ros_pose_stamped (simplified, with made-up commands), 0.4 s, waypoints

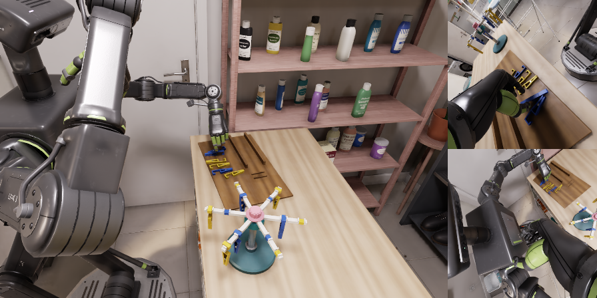R 173 -91 526, -82 1 -57, 42 68 -60, 49, tips 15 15 124, 21 79 125, 4 79 125, -12 80 122, -27 82 110. L 439 363 58, 9 2 -100, -6 100 1, 12, tips 15 -28 125, 15 -67 125, 6 -43 74, -10 -40 66, -22 -40 59. Base. Camera 437 -623 759, 3 81 -59, 100 -2 2
right_pose: {position: {x: 0.1730, y: -0.0909, z: 0.5265}, orientation: {x: -0.357, y: -0.809, z: 0.184, w: 0.428}}
right_gripper: {position: 0.0493}
right_thumb: {thumb_x: 0.0146, thumb_y: 0.0150, thumb_z: 0.1241}
right_index: {index_x: 0.0210, index_y: 0.0794, index_z: 0.1252}
right_middle: {middle_x: 0.0041, middle_y: 0.0791, middle_z: 0.1247}
right_ring: {ring_x: -0.0124, ring_y: 0.0796, ring_z: 0.1217}
right_little: {little_x: -0.0275, little_y: 0.0819, little_z: 0.1095}
left_pose: {position: {x: 0.4390, y: 0.3628, z: 0.0580}, orientation: {x: -0.031, y: 0.998, z: 0.007, w: 0.047}}
left_gripper: {position: 0.0122}
left_thumb: {thumb_x: 0.0149, thumb_y: -0.0276, thumb_z: 0.1246}
left_index: {index_x: 0.0153, index_y: -0.0666, index_z: 0.1255}
left_middle: {middle_x: 0.0064, middle_y: -0.0431, middle_z: 0.0740}
left_ring: {ring_x: -0.0098, ring_y: -0.0401, ring_z: 0.0661}
left_little: {little_x: -0.0216, little_y: -0.0395, little_z: 0.0592}
base: {forward: 0.0000, left: 0.0000, turn_left: 0.000}

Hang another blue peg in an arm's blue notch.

right_pose: {position: {x: 0.1732, y: -0.0908, z: 0.5264}, orientation: {x: -0.357, y: -0.810, z: 0.183, w: 0.428}}
right_gripper: {position: 0.0496}
right_thumb: {thumb_x: 0.0146, thumb_y: 0.0147, thumb_z: 0.1241}
right_index: {index_x: 0.0210, index_y: 0.0796, index_z: 0.1250}
right_middle: {middle_x: 0.0040, middle_y: 0.0792, middle_z: 0.1248}
right_ring: {ring_x: -0.0125, ring_y: 0.0794, ring_z: 0.1217}
right_little: {little_x: -0.0273, little_y: 0.0818, little_z: 0.1097}
left_pose: {position: {x: 0.4394, y: 0.3634, z: 0.0298}, orientation: {x: -0.024, y: 0.998, z: 0.004, w: 0.053}}
left_thumb: {thumb_x: 0.0147, thumb_y: -0.0283, thumb_z: 0.1245}
left_index: {index_x: 0.0152, index_y: -0.0667, index_z: 0.1254}
left_middle: {middle_x: 0.0063, middle_y: -0.0433, middle_z: 0.0732}
left_ring: {ring_x: -0.0099, ring_y: -0.0404, ring_z: 0.0664}
left_little: {little_x: -0.0214, little_y: -0.0395, little_z: 0.0592}
